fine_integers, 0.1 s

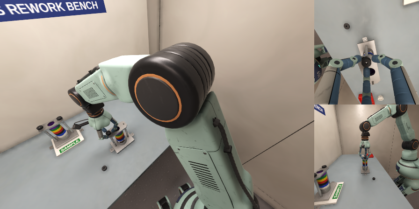R 427 267 1018, 1 0 -100, 90 -43 0, 30, tips 0 -23 147, 20 11 146, -20 12 146. Base. Camera 47 174 1515, 64 -31 -70, -43 -90 0
42660,26676,101789,26549,16765,80,2977,0,-2283,14656,1963,1127,14636,-2004,1167,14632,0,0,0

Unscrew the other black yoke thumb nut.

42667,26681,101789,29974,9462,186,2998,0,-2293,14655,2005,1052,14630,-2018,1167,14628,3,7,1
